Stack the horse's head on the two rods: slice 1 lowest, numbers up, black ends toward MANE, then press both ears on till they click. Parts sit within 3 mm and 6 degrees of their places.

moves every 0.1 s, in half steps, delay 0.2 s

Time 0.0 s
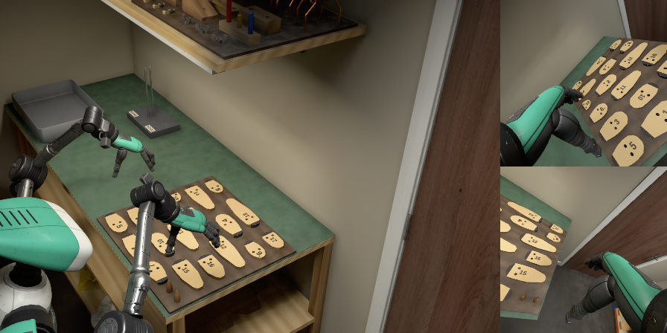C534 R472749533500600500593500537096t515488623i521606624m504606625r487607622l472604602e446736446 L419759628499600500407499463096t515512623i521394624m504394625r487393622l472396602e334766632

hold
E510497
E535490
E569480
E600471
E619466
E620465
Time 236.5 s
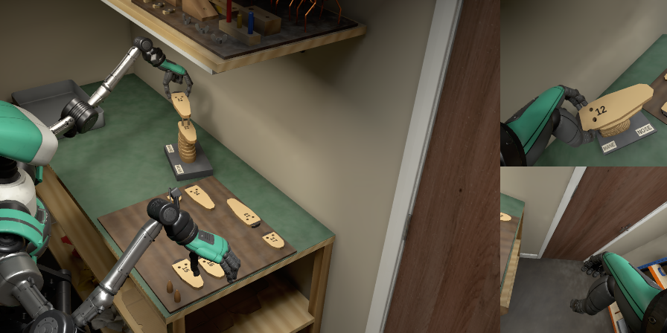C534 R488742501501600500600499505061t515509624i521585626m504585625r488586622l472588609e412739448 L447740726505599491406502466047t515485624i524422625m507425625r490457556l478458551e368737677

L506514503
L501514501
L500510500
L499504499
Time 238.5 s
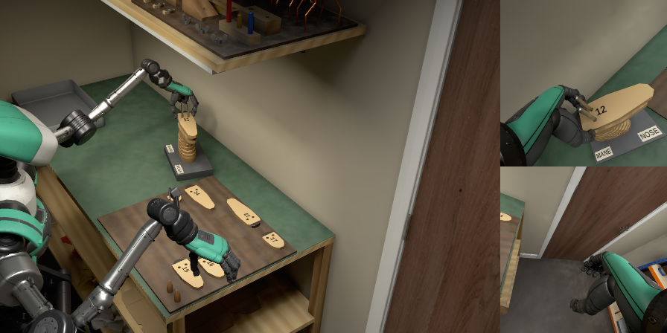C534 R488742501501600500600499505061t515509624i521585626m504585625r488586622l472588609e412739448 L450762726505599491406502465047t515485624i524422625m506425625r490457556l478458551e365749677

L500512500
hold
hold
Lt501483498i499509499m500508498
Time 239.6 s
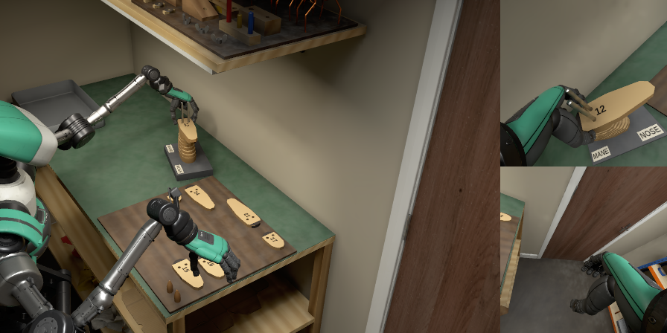C534 R488742501501600500600499505061t515509624i521585626m504585625r488586622l472588609e412739448 L450767726505599491406502465051t515488625i525420625m506423626r490457556l478458551e363752677

L496422502501498501500i499490500m500488500r500502506l501502505
L500400492501496501500r500501504l501501503
L506392478503494500500r500502504l501501506
L515398463503494500500r500502503
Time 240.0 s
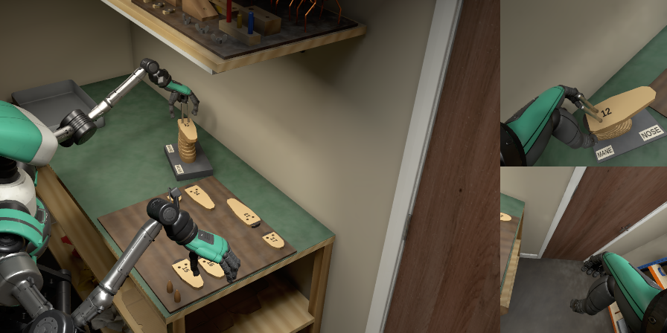C534 R488742501501600500600499505061t515509624i521585626m504585625r488586622l472588609e412739448 L449758727505599491407502464070t514496625i524411626m506412626r490459559l478460553e366747677

L531418439501494501500r500501503l500501504
L547440421501494501500l500500502
L558472410501496501500r500499502
L561496407503496500500
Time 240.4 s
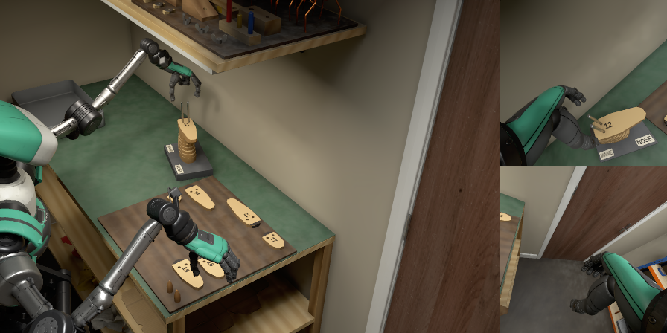C534 R488742501501600500600499505061t515509624i521585626m504585625r488586622l472588609e412739448 L453738720505600493408502460075t514498625i524409625m506409626r490461564l479461559e372738674

L561516407501494501500
L560528408501494501500
L560538408501496501500
L557546411501496501500
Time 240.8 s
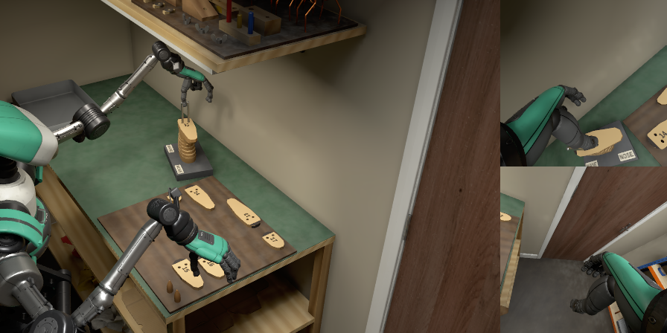C534 R488742501501600500600499505061t515509624i521585626m504585625r488586622l472588609e413739448 L466735701505600495410502457075t514498625i524408625m506409626r490460566l478461560e380739670

L554552414501496501500e523526475
L553556416503494500500
L552562420
L549566423500496500500
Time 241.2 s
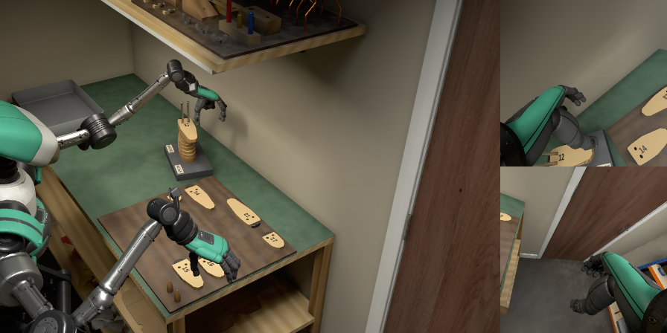C534 R488742501501600500600499505061t515509624i521585626m504585625r488586622l472588609e413739448 L478745682504600496411501454075t514498625i524408625m506409626r490460566l478461560e386745664

L548572424500494500500
L546574426501494501500
L545576427501494501500
L544578429503496500500
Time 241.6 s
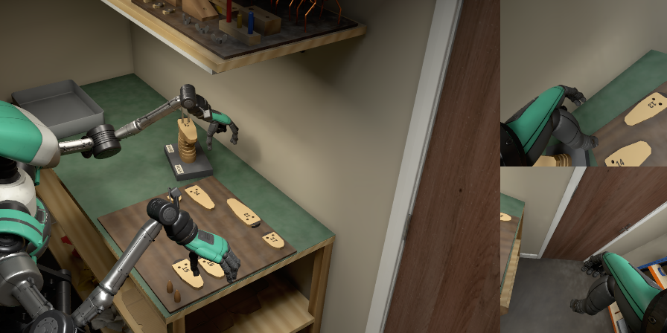C534 R488742501501600500600499505061t515509624i521585626m504585625r488586622l472588609e413739448 L489759666503600498413502450075t514498625i524408625m506409626r490460566l478461560e391751657

L542582430503496500500
L541582434503494500500
L538582437501494501500
L536580440501496501500
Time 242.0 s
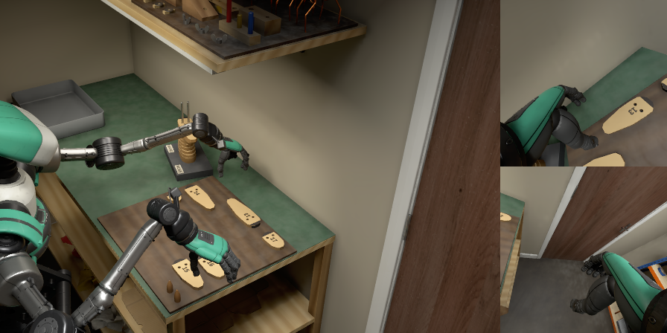C534 R488742501501600500600499505061t515509624i521585626m504585625r488586622l472588609e413739448 L498775651503600499415502447075t514498625i524408625m506409626r490460566l478461560e396757647

L529568453
L520552469501498499500
L509536484501496499500
L504524493
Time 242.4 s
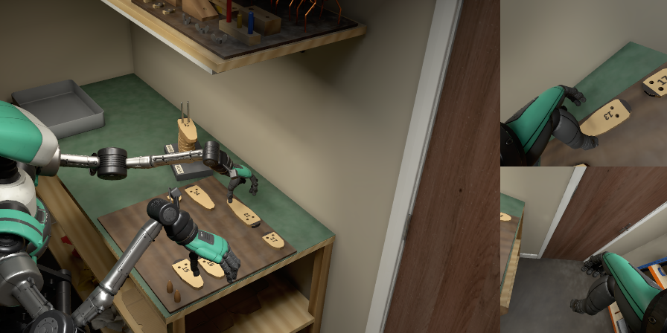C534 R488742501501600500600499505061t515509624i521585626m504585625r488586622l472588609e413739448 L506792639501600500417501445075t514498625i524408625m506409626r490460566l478461560e401759636

L501512499
hold
hold
L499498499
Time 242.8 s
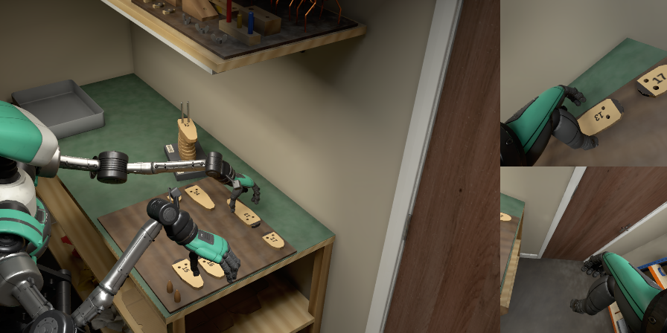C534 R488742501501600500600499505061t515509624i521585626m504585625r488586622l472588609e413739448 L507797637502600501418502443075t514498625i524408625m506409626r490460566l478461560e401760633

hold
hold
hold
L501510499t501496500i500505500m501505500
L501522499
